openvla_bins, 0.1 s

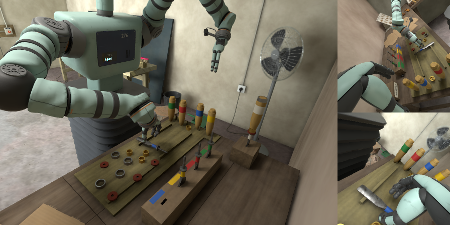R -72 92 720, -20 83 53, 57 -34 75, 41, tips 13 13 104, 20 66 105, 6 66 105. L 198 -199 823, -5 88 48, 25 -45 85, 81, tips 13 10 103, 20 -89 104, 5 -89 105. Base. Camera 491, 5 -87 -48

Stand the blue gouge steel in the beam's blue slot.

126 131 133 131 126 132 129 128 128 128 128 128 128 128 128 128 128 128 128 128 128 128 255 128 128 128 128 128 128 128 128 128 128 128 128
